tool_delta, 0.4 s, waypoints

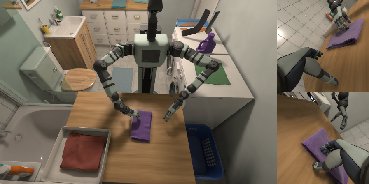R -35 970 454, 3 100 0, 99 -3 -12, 44, tips 13 11 104, 18 68 105, 4 68 105, -11 68 102. L 229 935 443, -26 92 -29, 62 39 68, 81, tips 13 10 103, 17 -88 104, 4 -90 106, -11 -91 102. Base. Camera 1821, 0 81 58, 100 0 0

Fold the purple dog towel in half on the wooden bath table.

R500501503499500500501t500501500i500500500m500499500r500500500 L500500500500500500499t500500500i500499500m500500500r500501500 B500500500
